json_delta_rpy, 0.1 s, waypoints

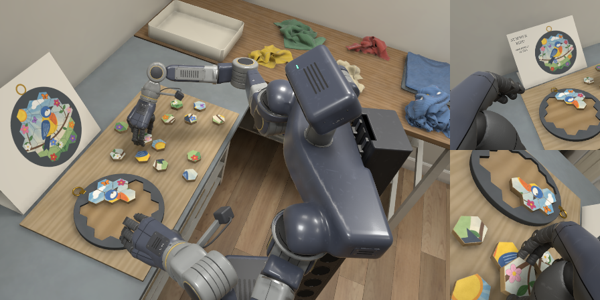R 478 -348 75, 0 0 -100, 40 92 0, 44, tips 14 14 124, 24 74 126, 6 73 125, -10 42 58, -22 41 53. L 377 215 385, -2 -50 -87, -89 41 -21, 96, tips 15 12 123, 21 -106 124, 4 -106 125, -13 -107 122, -28 -104 102. Base. Camera 345 646 1122, -11 -67 -73, -99 2 13

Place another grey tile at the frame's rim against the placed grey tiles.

{"right": {"position": {"x": 1.9, "y": 31.0, "z": -0.7}, "rotation": {"roll": 0.1, "pitch": 0.0, "yaw": 11.0}, "grip": 0.31, "thumb": {"thumb_x": 1.5, "thumb_y": 7.3, "thumb_z": -1.1}, "index": {"index_x": -0.1, "index_y": -3.0, "index_z": -0.8}, "middle": {"middle_x": -0.1, "middle_y": -4.2, "middle_z": -1.0}, "ring": {"ring_x": -0.1, "ring_y": 0.1, "ring_z": -0.2}, "little": {"little_x": 0.5, "little_y": -0.5, "little_z": 0.6}}, "left": {"position": {"x": -0.3, "y": 0.1, "z": -0.2}}, "base": {"forward": -0.1, "left": 0.0, "turn_left": 0.0}}
